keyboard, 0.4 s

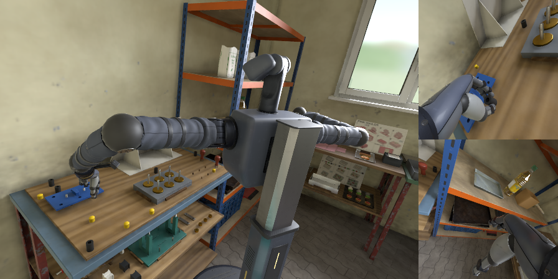R 486 402 1309, 0 100 0, -47 0 88, 96, tips 15 -12 123, 21 106 124, 4 106 125, -13 107 122, -28 104 102. L -410 554 759, -1 100 0, 34 0 -94, 14, tips 15 -32 124, 24 -61 125, 6 -61 125, -10 -41 58, -21 -40 52. Base. Camera 632, 4 33 94, 99 -12 0

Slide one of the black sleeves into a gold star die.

L> d71 r28 w58 e15 x13 thumb 0 -3 -1 middle -1 1 -1 ring -1 -2 -2 little 0 -1 -1
